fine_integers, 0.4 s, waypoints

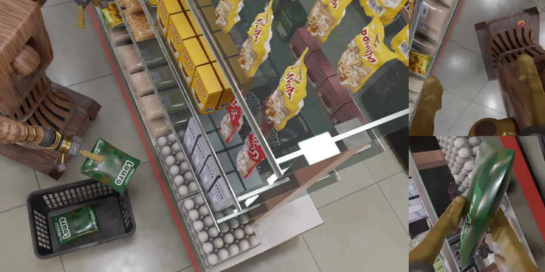R 517 -206 598, 82 19 -54, -57 25 -78, 29. L 289 208 839, 0 0 -100, 0 -100 0, 100. Camera 859 -657 2030, 0 44 -90, 92 35 17
51659,-20569,59770,-14243,16703,-5530,2884,28928,20760,83896,-31413,17,52,10000

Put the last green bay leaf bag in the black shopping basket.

48718,-29588,46376,-13676,21997,-6258,2472,28932,20771,83907,-31413,17,36,10000
